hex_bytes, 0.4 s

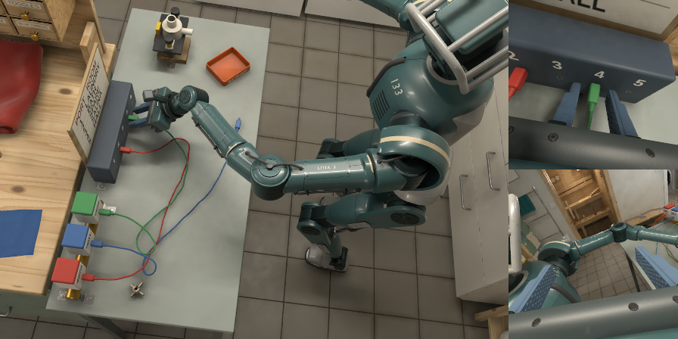R 291 794 839, -17 17 -97, -96 17 20, 110. L -218 1163 689, -78 62 8, 11 1 99, 36. Base. Camera 2098, 9 90 42, 100 -9 0

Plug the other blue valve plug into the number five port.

8008008008008008000007A580962777B80086AACA800800800
